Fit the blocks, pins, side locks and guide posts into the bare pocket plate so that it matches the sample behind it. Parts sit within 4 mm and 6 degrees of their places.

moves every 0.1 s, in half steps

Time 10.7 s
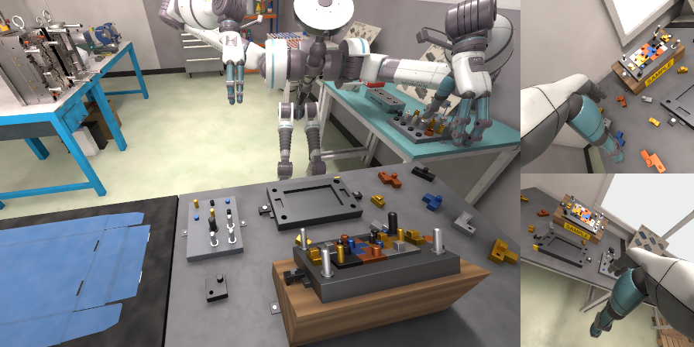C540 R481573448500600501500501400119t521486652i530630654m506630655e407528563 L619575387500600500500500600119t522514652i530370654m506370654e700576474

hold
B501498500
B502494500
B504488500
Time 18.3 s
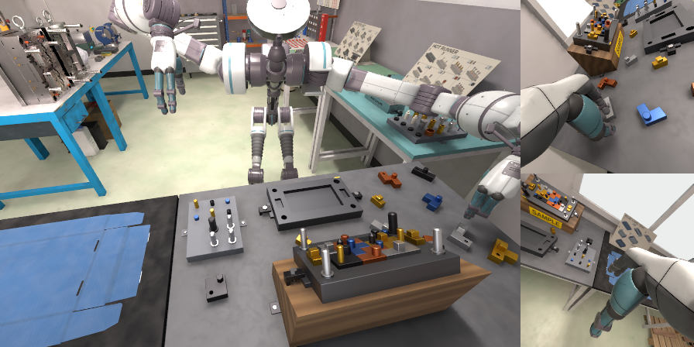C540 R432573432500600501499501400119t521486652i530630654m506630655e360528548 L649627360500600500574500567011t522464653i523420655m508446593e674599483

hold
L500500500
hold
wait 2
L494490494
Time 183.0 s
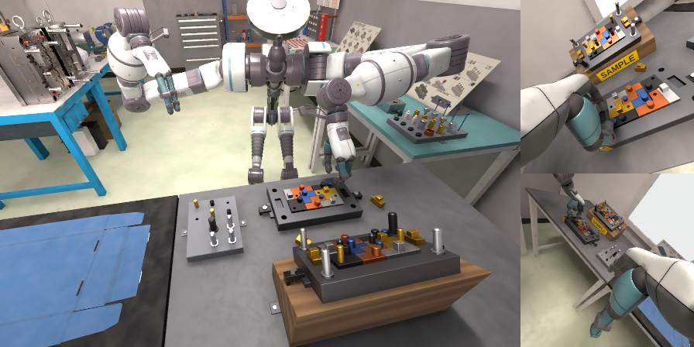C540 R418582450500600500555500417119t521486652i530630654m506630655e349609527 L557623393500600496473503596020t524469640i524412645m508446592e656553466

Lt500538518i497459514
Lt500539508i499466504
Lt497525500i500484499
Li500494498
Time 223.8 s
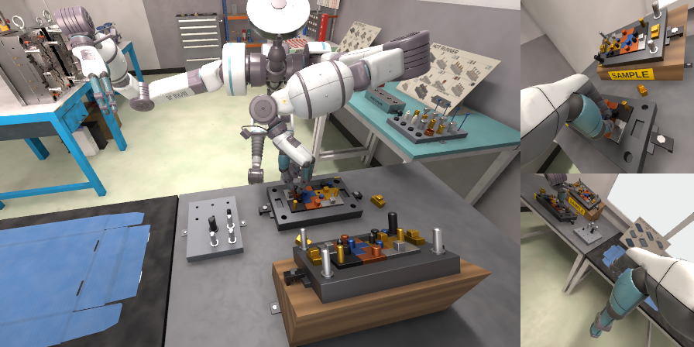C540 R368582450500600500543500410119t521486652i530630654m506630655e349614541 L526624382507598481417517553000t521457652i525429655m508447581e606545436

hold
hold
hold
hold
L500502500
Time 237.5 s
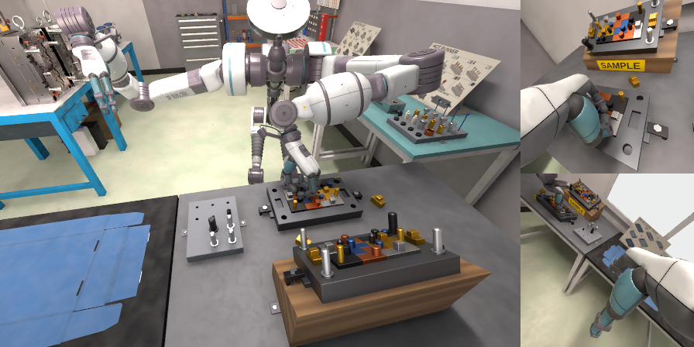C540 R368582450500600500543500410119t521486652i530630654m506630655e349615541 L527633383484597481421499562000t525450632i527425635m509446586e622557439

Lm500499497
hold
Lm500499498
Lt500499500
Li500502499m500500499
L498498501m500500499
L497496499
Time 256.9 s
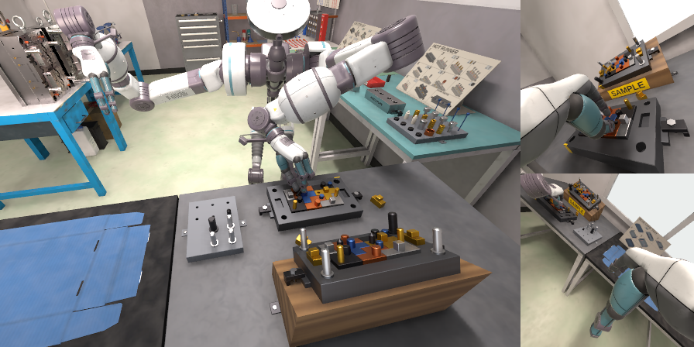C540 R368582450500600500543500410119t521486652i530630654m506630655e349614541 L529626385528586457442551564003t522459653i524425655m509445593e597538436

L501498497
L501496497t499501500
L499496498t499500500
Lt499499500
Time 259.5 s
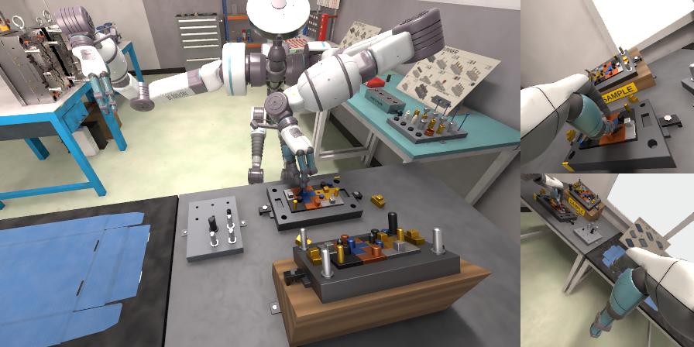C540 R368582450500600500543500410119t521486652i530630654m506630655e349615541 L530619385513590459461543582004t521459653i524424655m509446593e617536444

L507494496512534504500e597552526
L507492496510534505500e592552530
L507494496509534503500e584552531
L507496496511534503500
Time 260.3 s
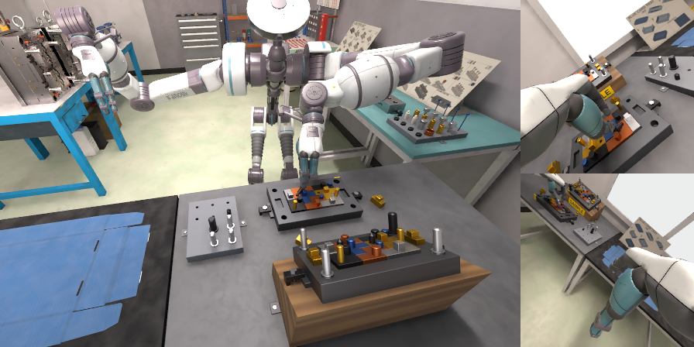C540 R368582450500600500543500410119t521486652i530630654m506630655e349615541 L532618384496596473505528596004t521459653i524424655m509446593e646550456

L504502494512534498500
L504502494512534498500
L505506496512534498500
L504506494509534497500e522512516
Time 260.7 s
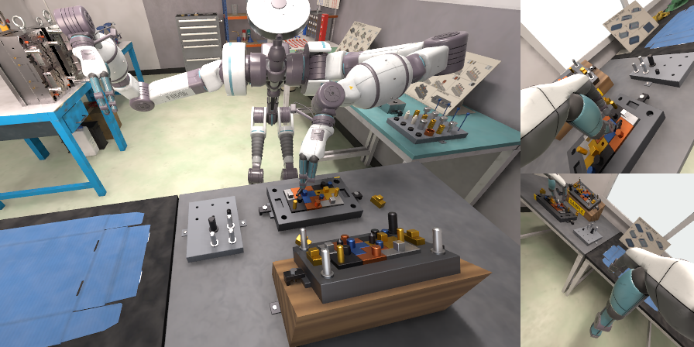C540 R368582450500600500543500410119t521486652i530630654m506630655e349615541 L533619384492598482530519594004t521459653i524424655m509446593e651550461

L504506494509534497500e515522508
L504506494511532494500
L503506495509532495500
L501506497509532495500
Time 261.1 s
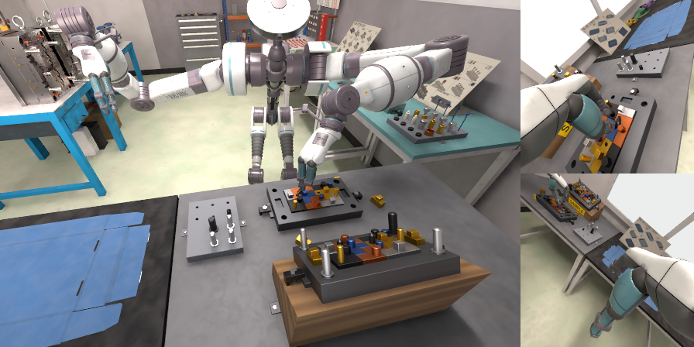C540 R368582450500600500543500410119t521486652i530630654m506630655e349614541 L534620383493599491552511585004t521459653i524424655m509446593e653553462

L503504497506528494500
L503502497504524494500
L501502497505520496500
L499502498503514497500
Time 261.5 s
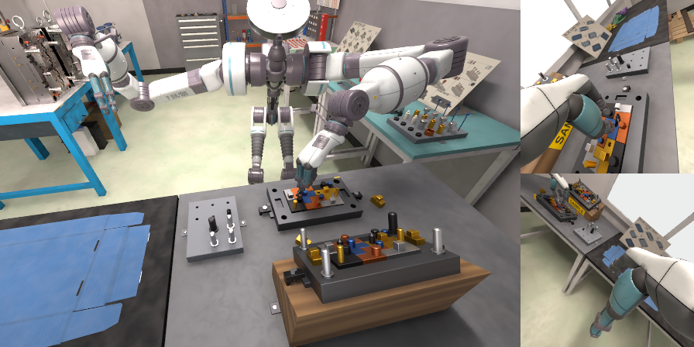C540 R368582450500600500543500410119t521486652i530630654m506630655e349614541 L534621383496600496567506574004t521459653i524424655m509446593e653553461

L500502500501508497500
L502502499502504499500
hold
L500500500
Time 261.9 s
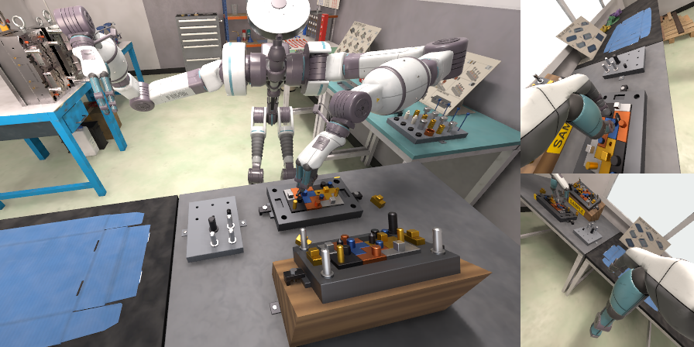C540 R368582450500600500543500410119t521486652i530630654m506630655e349614541 L534621382497600497570504572004t521459653i524424655m509446593e653554461

hold
hold
L500500500
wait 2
L500512500
L502522499499500498500
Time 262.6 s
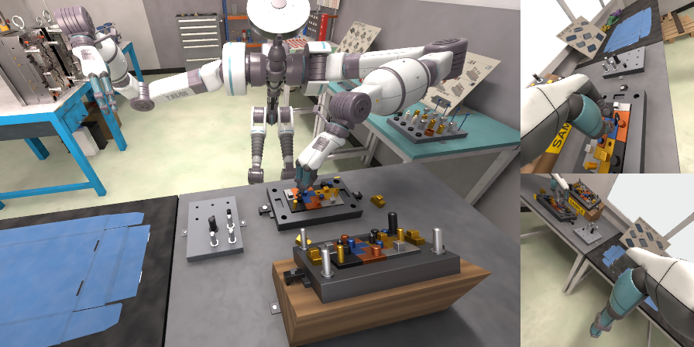C540 R368582450500600500543500410119t521486652i530630654m506630655e349614541 L534623382497600497570504572004t521459653i524424655m509446593e652554461

L502526499
L500520500e499502498
L500516500e497502497
L500508500
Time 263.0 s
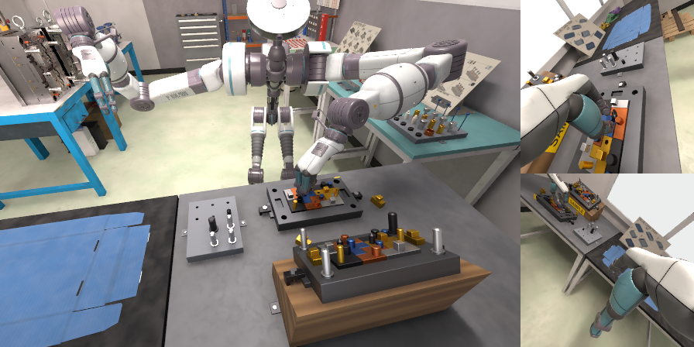C540 R368582450500600500543500410119t521486652i530630654m506630655e349614541 L534626382498600497570504572004t521459653i524424655m509446593e652555460

L500506500
hold
L500502500i499501500
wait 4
Lt500496500i500502500
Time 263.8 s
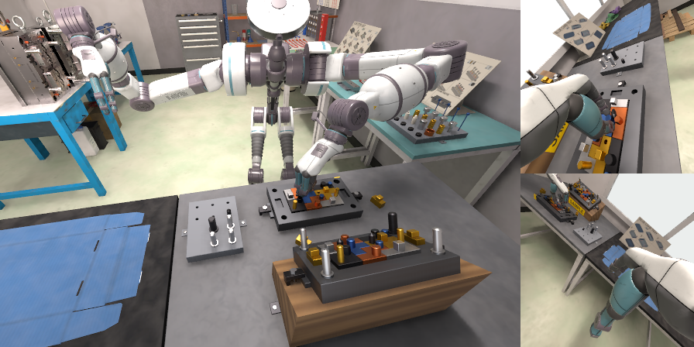C540 R368582450500600500543500410119t521486652i530630654m506630655e349614541 L534627382498600497570504572004t521459653i523424655m509446593e652556460

Lt500494500
Lt500497500
Lt500494498i501508498m500500499
Lt501489496i502514496m500501496
Lt502484494i503519493
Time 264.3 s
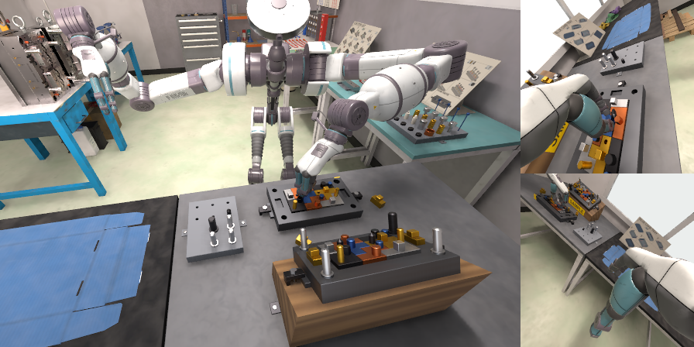C540 R368582450500600500543500410119t521486652i530630654m506630655e349614541 L534627382498600497570504572001t521457653i524426655m509446591e652556460

Lm500500496
Lt502483495i503518494m500500496
Lm500500496
Lm500500496
L500498500
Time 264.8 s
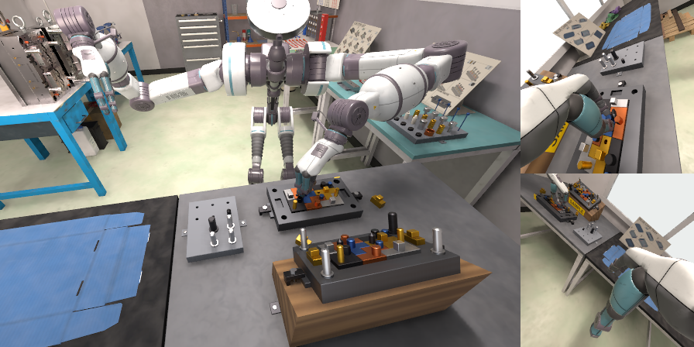C540 R368582450500600500543500410119t521486652i530630654m506630655e349614541 L534627382498600497570504572000t521457653i524426655m509446585e652556460

L500496500m500500496
L500494500
L500492500m500500496
L500492500
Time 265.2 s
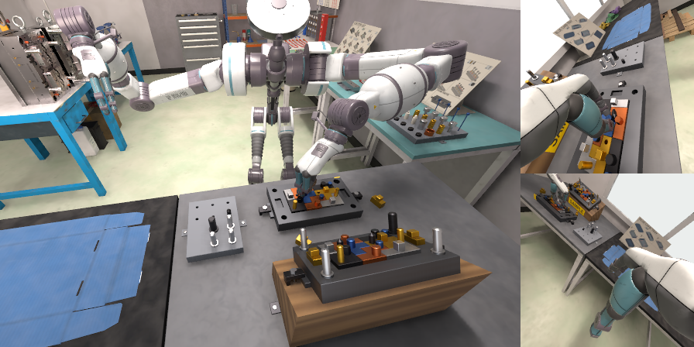C540 R368582450500600500543500410119t521486652i530630654m506630655e349614541 L534627382498600497570504572000t521457653i524426655m509446581e652556460

L501490502m500499498
L501490502
L500492500
L500492500
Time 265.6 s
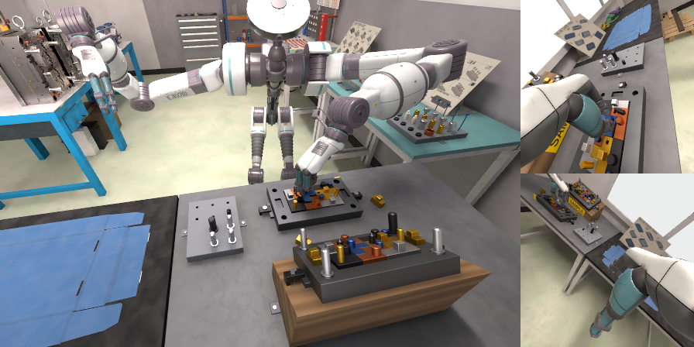C540 R368582450500600500543500410119t521486652i530630654m506630655e349614541 L534626382498600497570504572001t521457653i524426655m509445579e652555460

hold
hold
hold
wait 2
L500502500
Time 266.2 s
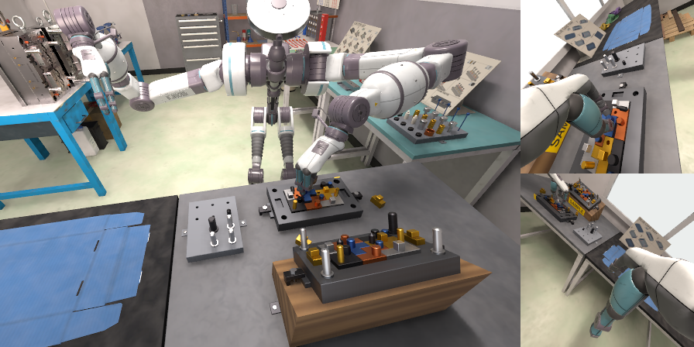C540 R368582450500600500543500410119t521486652i530630654m506630655e349614541 L534625382498600497570504572001t521457653i524426655m509445579e652555460

L500506500
L500508500
L498506501
L499504503
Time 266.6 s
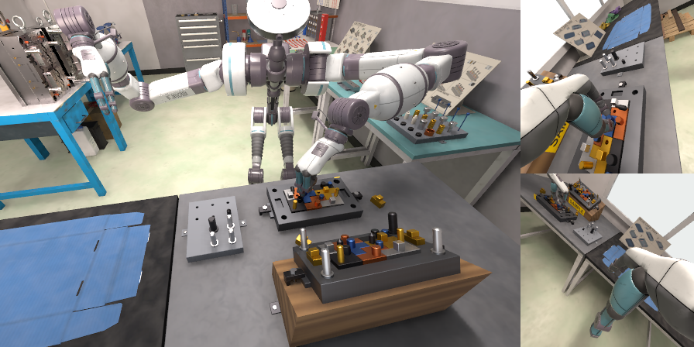C540 R368582450500600500543500410119t521486652i530630654m506630655e349614541 L534627382498600497570504572001t521457653i524426655m509445579e652556460

L501502502
L500500500
hold
hold
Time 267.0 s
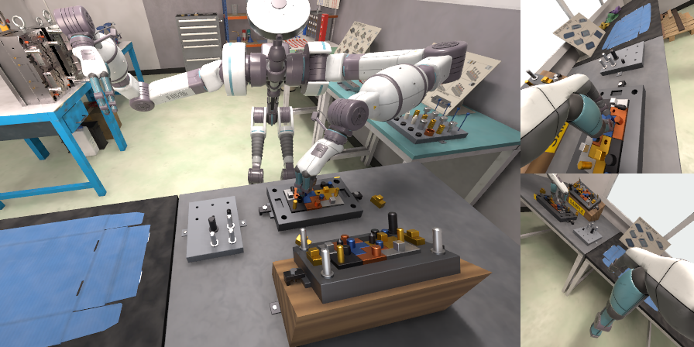C540 R368582450500600500543500410119t521486652i530630654m506630655e349614541 L534627382498600497570504572001t521457653i524426655m509445579e652556460

L500500500t502487496i502513496
Lt501496499i501504499
Lt500501500i500499500
hold
Lt500501500
Li500499500
Lt500501500
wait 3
Li499499499
hold
hold
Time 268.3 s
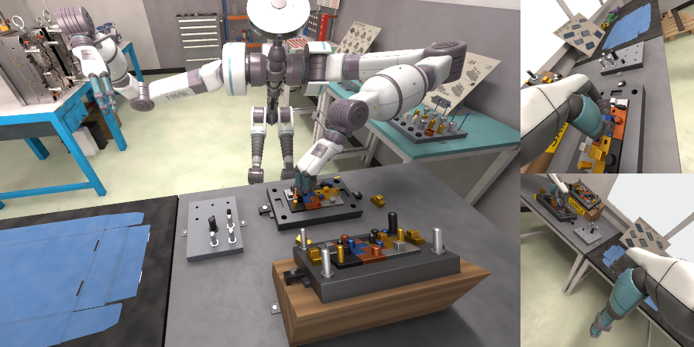C540 R368582450500600500543500410119t521486652i530630654m506630655e349614541 L534627382498600497570504572005t521460654i524423654m509445579e652557460

L500496500
L500490500e499490503
L500484500e502486506
L500478500i500501501m500499504
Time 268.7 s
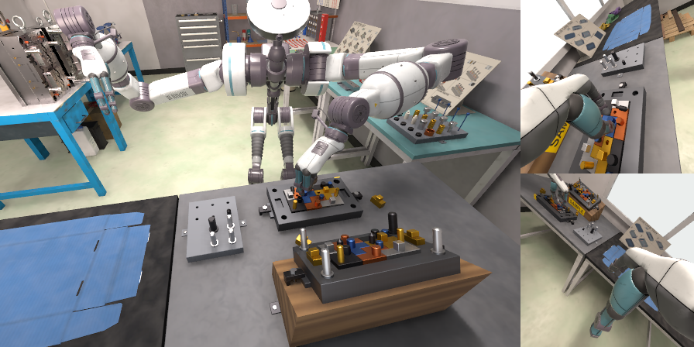C540 R368582450500600500543500410119t521486652i530630654m506630655e349615541 L534626382498600497570504572006t521460654i523423655m509445579e652555460

L500472500m500501505
L500466500i500502500m500501510
L500464500
L500466500m500499505
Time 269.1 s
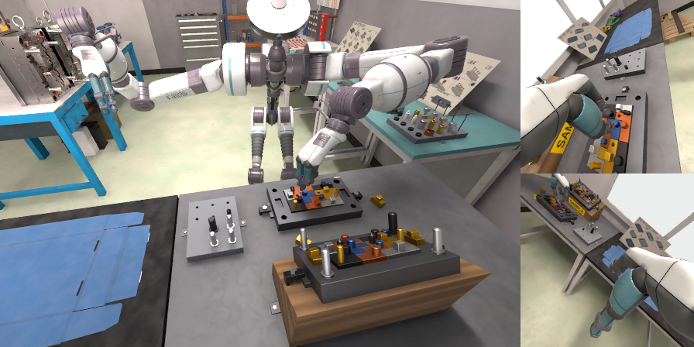C540 R368582450500600500543500410119t521486652i530630654m506630655e349614541 L534618382498600497570504572004t521460654i524424655m509446589e652553461

L500480500m500500503
L500492500m500500503
hold
hold
hold
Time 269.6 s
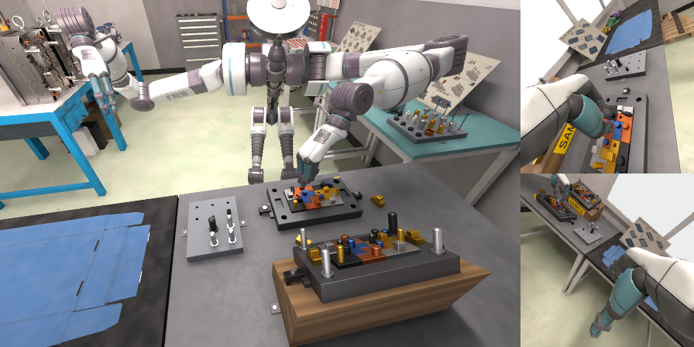C540 R368582450500600500543500410119t521486652i530630654m506630655e349615541 L534616382498600497570504572004t521460654i524424655m509446592e652552461

L496496501500506500500e501494502
L494492502500512500500
L490490501500518500500
L488490502502524499500
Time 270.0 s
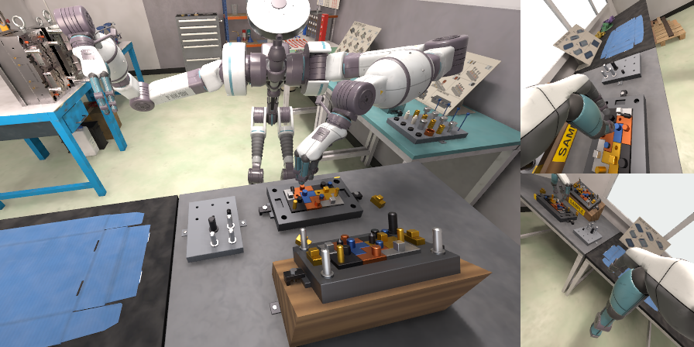C540 R368582450500600500543500410119t521486652i530630654m506630655e349614541 L533614383498600497576504564004t521460654i524424655m509446592e652552461

L484494503502530499500
L482496504500534500500
L481502506502534499500e487520481
L483508506502534499500e485520480
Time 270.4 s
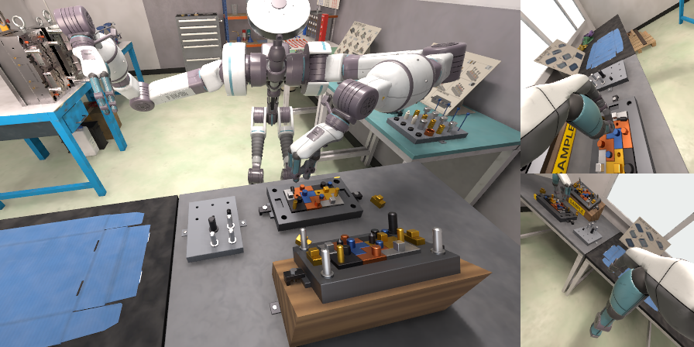C540 R368582450500600500543500410119t521486652i530630654m506630655e349614541 L529614384498600498590503544004t521460654i524424655m509446592e650556457

L481518506502536499500e481528475
L482524504501534497500e480534473
L484526503499530498500e482528477
L486524503500526500500e483522480
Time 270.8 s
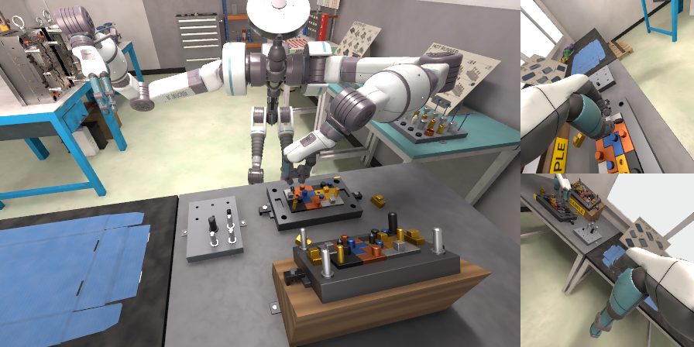C540 R368582450500600500543500410119t521486652i530630654m506630655e349614541 L526619385499600499598501522004t521460654i524424655m509446592e646562453

L489520504502520499500
L492516503502514499500
L496508501500508500500
L498504501500504500500
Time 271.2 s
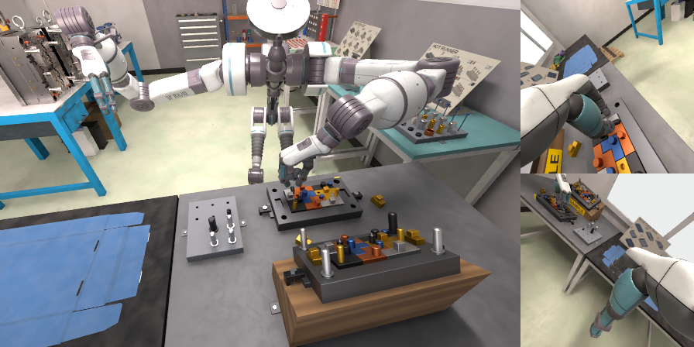C540 R368582450500600500543500410119t521486652i530630654m506630655e349614541 L524622385499600499599501513004t521460654i524424655m509446592e644565450

hold
hold
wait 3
L500512500
L498524501
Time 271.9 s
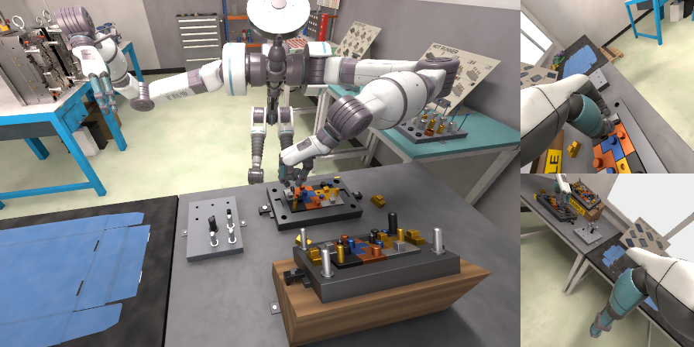C540 R368582450500600500543500410119t521486652i530630654m506630655e349614541 L524622385499600499599501512004t521460654i524424655m509446592e643566450

L500528500
L500520500
L500514500
L500510500
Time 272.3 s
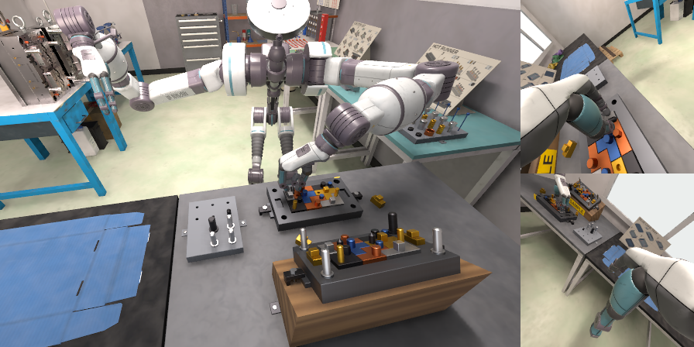C540 R368582450500600500543500410119t521486652i530630654m506630655e349615541 L524627385499600499599501513004t521460654i524424655m509446592e644568449

L500506500
hold
hold
hold
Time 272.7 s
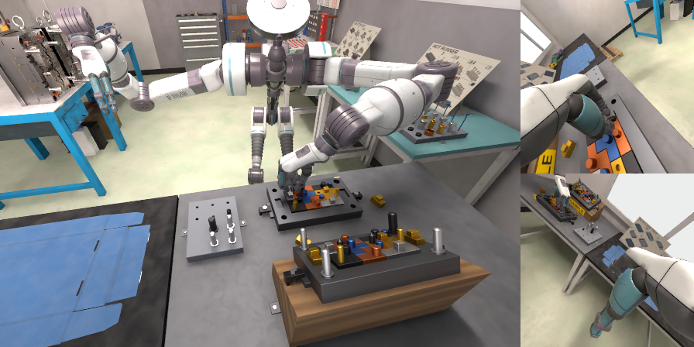C540 R368582450500600500543500410119t521486652i530630654m506630655e349615541 L524628385499600499599501512004t521459653i524424655m509446592e644568449

hold
Lt501500500i500502500
Li500505500
hold
Li501505500
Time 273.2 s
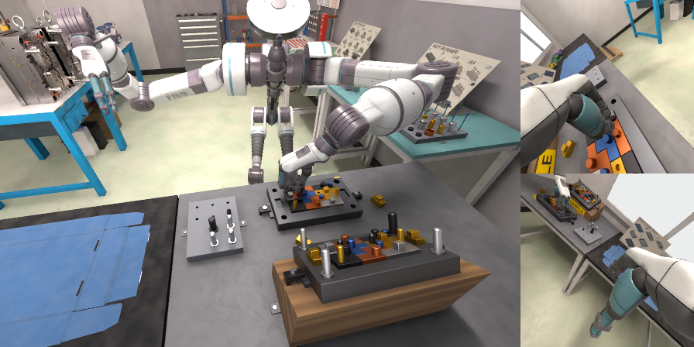C540 R368582450500600500543500410119t521486652i530630654m506630655e349615541 L524628385499600499599501512002t521459653i524428655m509446592e644568449

Li501506500
Li501506500
Lt500496499i500503499
Lt500495499i500502498m500500497
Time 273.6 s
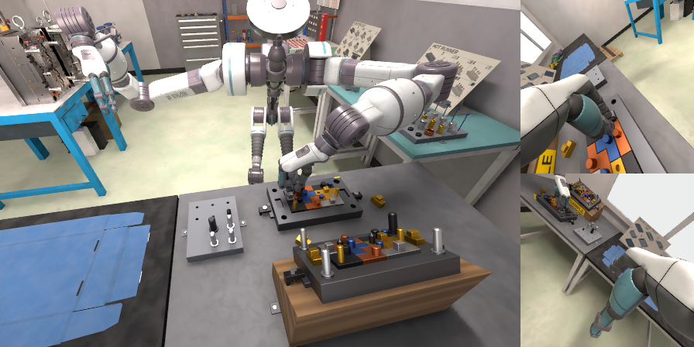C540 R368582450500600500543500410119t521486652i530630654m506630655e349615541 L524628385499600499599501512000t521459653i525431656m509446592e644568449

Lm500501496
L500502500
Lt501497499m500500496
hold
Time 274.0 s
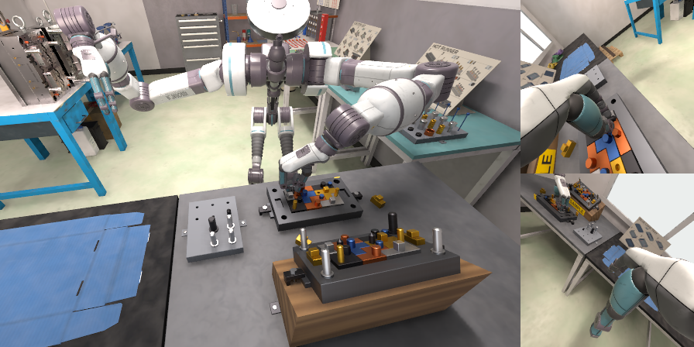C540 R368582450500600500543500410119t521486652i530630654m506630655e349615541 L524628385499600499599501513000t521458653i524430655m509446588e644569449

hold
L498500501500488500500e504488505
L498500501501474502500
L499500503500472500500
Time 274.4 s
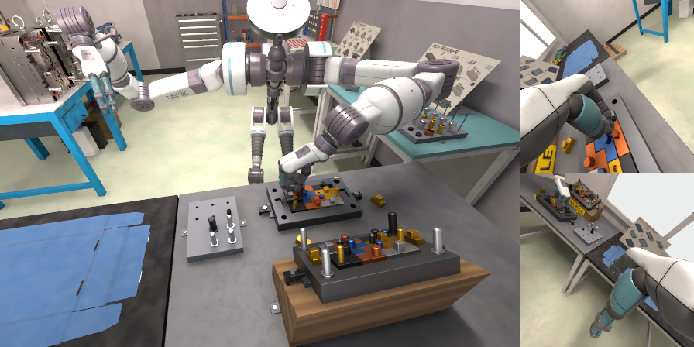C540 R368582450500600500543500410119t521486652i530630654m506630655e349614541 L524628385499600500598501521000t521458653i524431655m509446586e644566450

L499500503500476500500e506472511
L498500501498478501500
L497500499498478501500
L496500501500480500500
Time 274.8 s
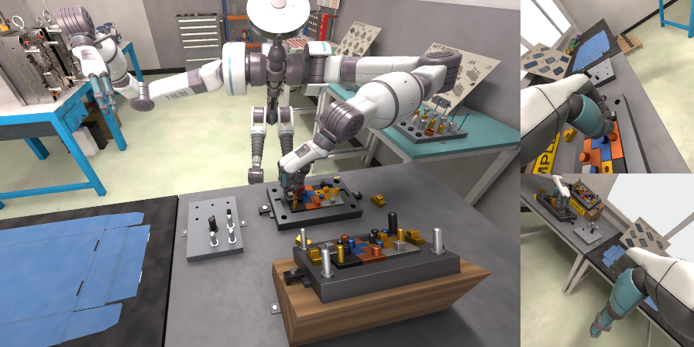C540 R368582450500600500543500410119t521486652i530630654m506630655e349614541 L523628386499600499593501538000t521458653i524431655m509446586e645561452

L498500501500480500500
L497500503500480500500
L499500503500478500500
L496500501500474500500e496470506
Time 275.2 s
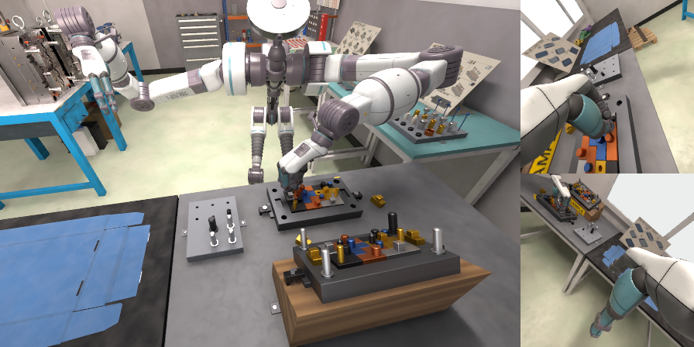C540 R368582450500600500543500410119t521486652i530630654m506630655e349614541 L523628386499600499586501551000t521458653i524431655m509446586e645558453

L496500501498470501500
L494500502498474501500
L497500503500480500500
hold
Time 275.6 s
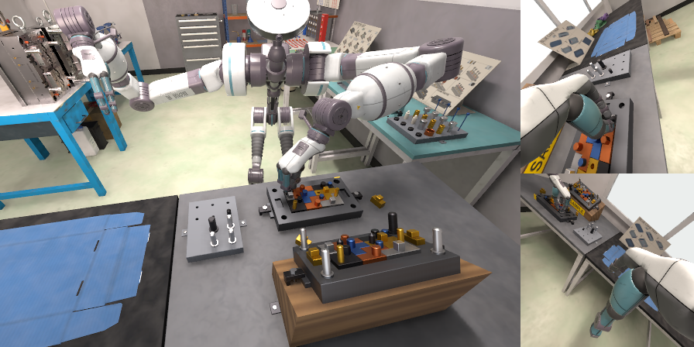C540 R368582450500600500543500410119t521486652i530630654m506630655e349615541 L522628386499600499575502566000t521458653i524431655m509446586e644553454

hold
hold
hold
hold
Lt500498500i500501500
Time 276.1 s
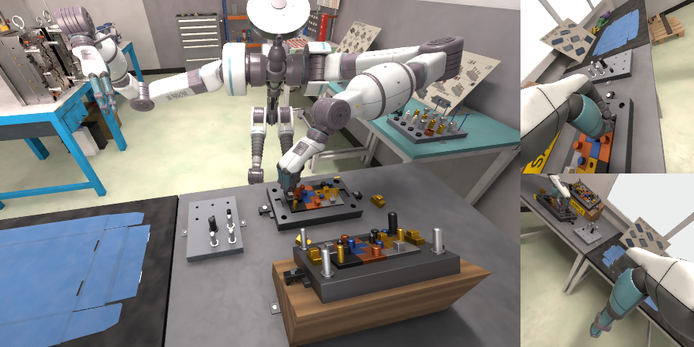C540 R368582450500600500543500410119t521486652i530630654m506630655e349615541 L522628386499600499574502567000t521458653i524431655m509446586e644553454

Lt501500500i500501500
Lt500501500i500499500
Lt500501500
Lt500501500i500498500
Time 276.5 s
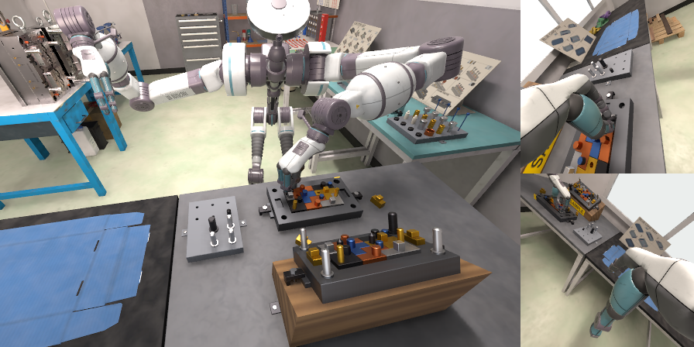C540 R368582450500600500543500410119t521486652i530630654m506630655e349615541 L522628386499600499574502567001t521459653i524429655m509446586e644553454

Lt500502500
Lt500503500i500498500
Lt500502500i499498500m500500501
Lt500499500i499497500m500500502
Li499497500m500500503
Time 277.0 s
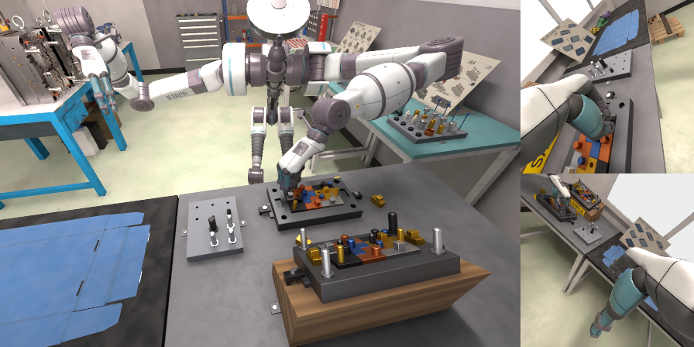C540 R368582450500600500543500410119t521486652i530630654m506630655e349615541 L522628386499600499574502567005t521461653i524426655m509446587e644553454

Li500497500m500500503
Lm500500503
Li500499500m500500503
Lm500500503
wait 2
L500498500
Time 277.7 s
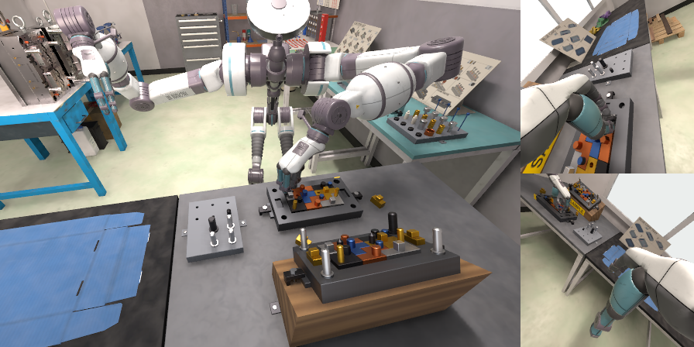C540 R368582450500600500543500410119t521486652i530630654m506630655e349615541 L522628386499600499574502567005t521460653i524424655m509446593e644553454

L500494500
L500488500
L500482500
L500486500
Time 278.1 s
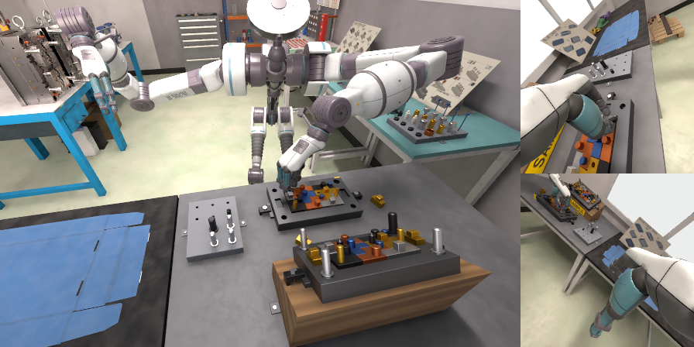C540 R368582450500600500543500410119t521486652i530630654m506630655e349615541 L522626387499600499574502567005t521460653i524424655m509446593e644552454

L500498500
hold
L500500500
Le496488501
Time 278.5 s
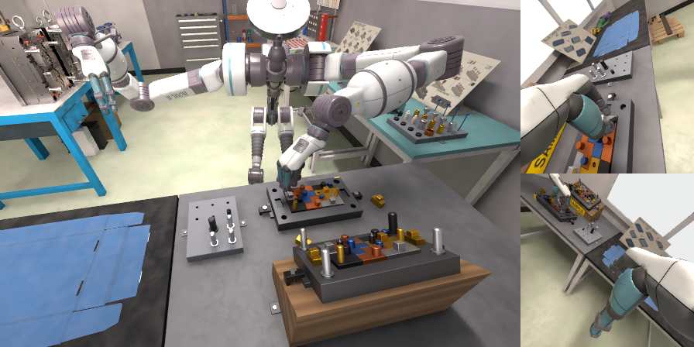C540 R368582450500600500543500410119t521486652i530630654m506630655e349615541 L522625386499600499574502567005t521460653i524424655m509446593e644552454

L500496500
hold
hold
hold
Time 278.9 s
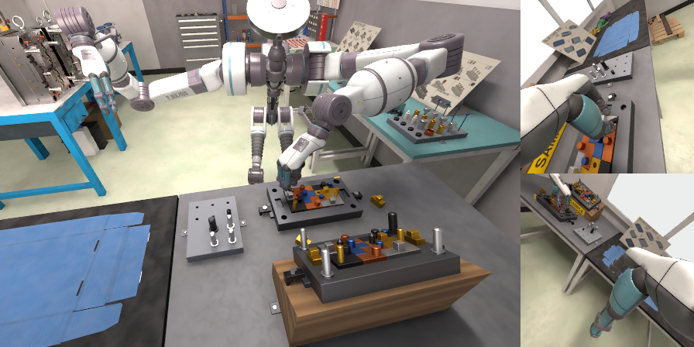C540 R368582450500600500543500410119t521486652i530630654m506630655e349614541 L522625386499600499574502567005t521460653i524424655m509446593e644550455

hold
hold
L500488500
L500476500
L500468500
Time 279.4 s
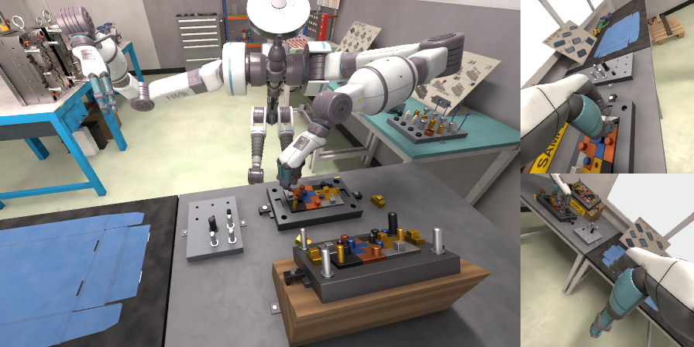C540 R368582450500600500543500410119t521486652i530630654m506630655e349614541 L522622386499600499574502567005t521460653i524424655m509446593e644550455

L500468500
L500478500
L500490500
hold
